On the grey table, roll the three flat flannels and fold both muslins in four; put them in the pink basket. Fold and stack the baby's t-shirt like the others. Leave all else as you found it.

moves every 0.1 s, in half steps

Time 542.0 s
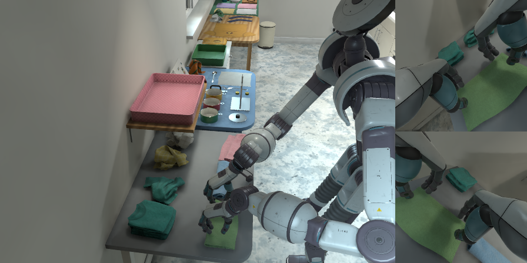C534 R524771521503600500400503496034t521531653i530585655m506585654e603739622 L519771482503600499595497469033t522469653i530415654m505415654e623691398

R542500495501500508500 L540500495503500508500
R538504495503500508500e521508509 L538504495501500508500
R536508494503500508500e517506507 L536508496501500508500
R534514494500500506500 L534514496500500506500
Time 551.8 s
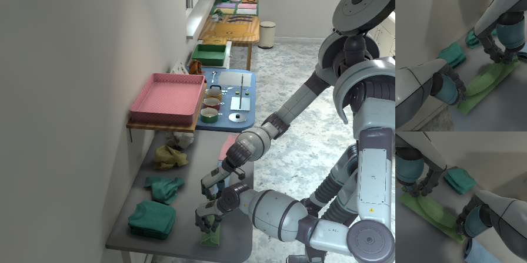C534 R517770522507600499400507497001t522543654i530564655m506563655e599737620 L511771483507600499595493469000t522454654i530432655m506434655e618694401

R500520502 L502522500
R502520502 L502522498m500503499
R502522500 L502522498
R502522500 L502520498
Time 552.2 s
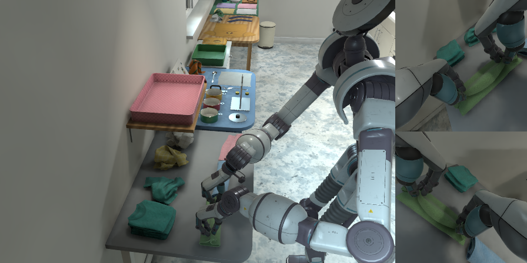C534 R517775522507600499400507497001t522543654i530564655m506563655e601738620 L512775483507600499595493469000t521454654i529432655m506434655e619696402

R502520500e502500504 L502520500
R502512502 L500512500
L500506500
hold
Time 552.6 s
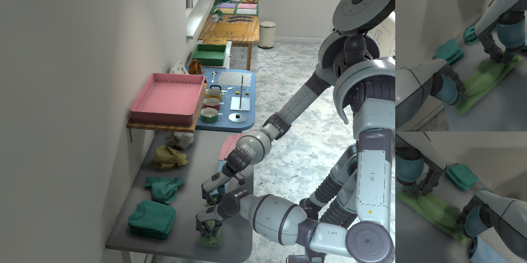C534 R517777522506600499400506497001t522543654i530564655m506563655e601738621 L512777483507600499595493469000t521454654i529432655m506434655e619697403

R500500500
hold
Li500507498
Rt500508498i500498499m500502499 Lt500495498i500503499m500499499
Rt500501498i500508500m500509499 Lt500502499i500496500m500493500
Rt500497499i500512500m500512500 Lt500506499i500492499m500490500
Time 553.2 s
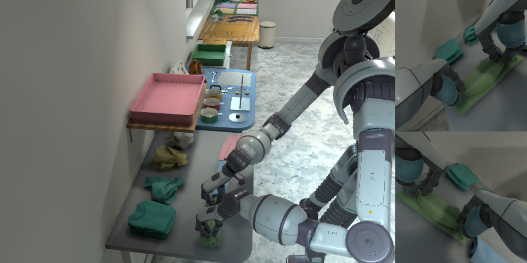C534 R517777522506600499400506497005t522544653i530569655m506570654e601738621 L512777483507600499595493469005t521455653i530429655m506429654e619697403

Ri500514500m500510500 Lt500507499i500492499m500492500
Rt500496500i500507499 Lt500505500
Ri500501499m500501500 Li500498500
Ri500498500
Ri500498500 Li500501500
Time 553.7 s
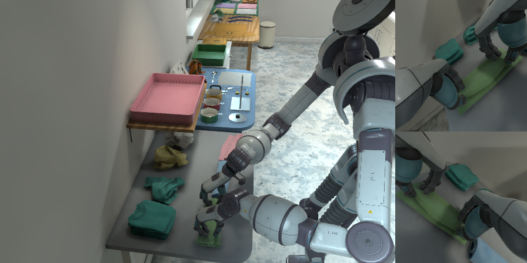C534 R517777522506600499400506497017t522539653i530577655m506576655e601738621 L512777483507600499595493469017t521461653i530423654m505423654e619697403

Lt500499500
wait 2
R500494500 L500492500
R500486500 L500486500
R500480500 L500480500
